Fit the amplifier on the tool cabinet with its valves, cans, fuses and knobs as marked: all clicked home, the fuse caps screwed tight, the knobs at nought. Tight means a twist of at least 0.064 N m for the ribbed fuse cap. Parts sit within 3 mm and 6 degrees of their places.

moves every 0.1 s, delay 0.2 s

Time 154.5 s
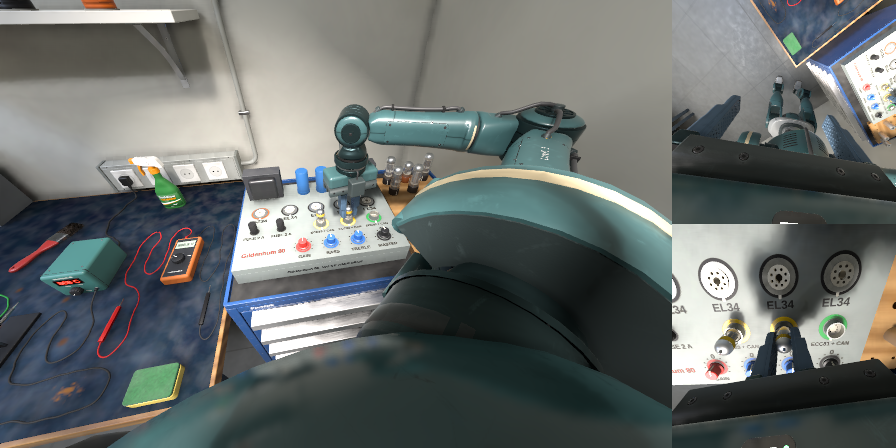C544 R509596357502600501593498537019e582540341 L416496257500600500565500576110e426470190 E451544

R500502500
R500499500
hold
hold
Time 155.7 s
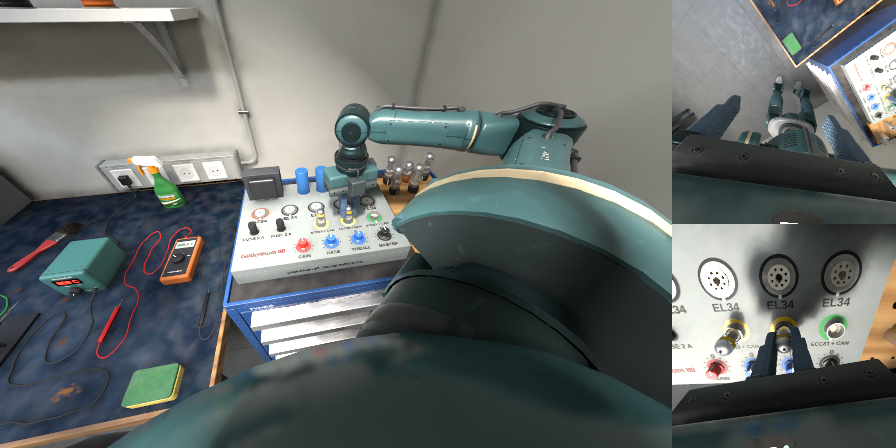C544 R509596356502600500593498537021e582540340 L416496257500600500565500576110e426470189 E451544

R501473500
R504474501
R515484504500495500500
R529496508500490500500
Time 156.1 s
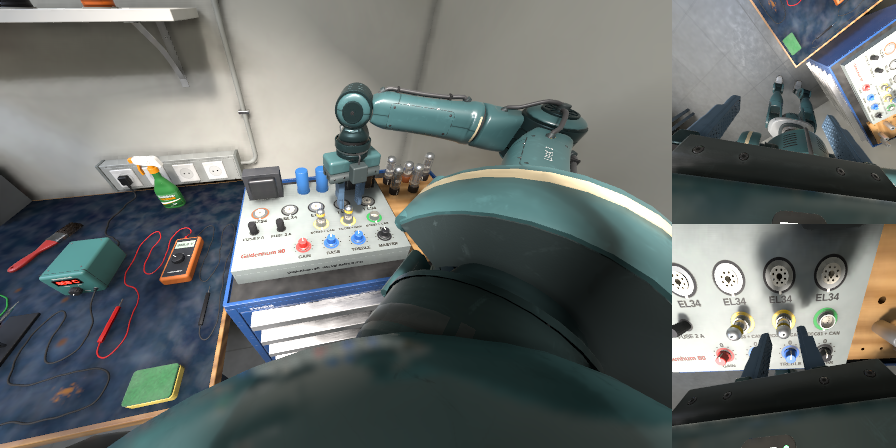C544 R510588356502600500593498537035e582539340 L416496257500600500565500576110e426470189 E451544

R543504512500485500500e529503473 Le499500500
R553507514500482500500e532505466
R557509514500480500500e530505463
R558510515500480499500
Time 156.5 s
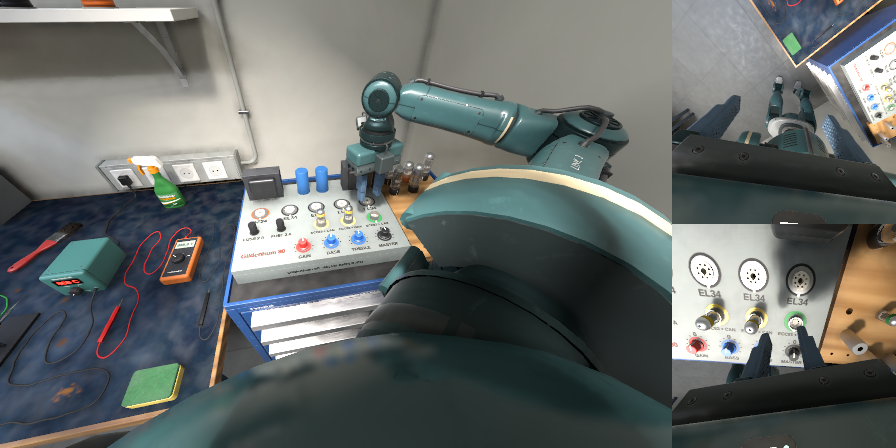C544 R524585360502600500585499553035e590539333 L416496257500600500565500576110e426470189 E451544

R558510515500480499500
R558511515500480499500
R553511514501481500500e512502475
R547511512501483500500e509503480
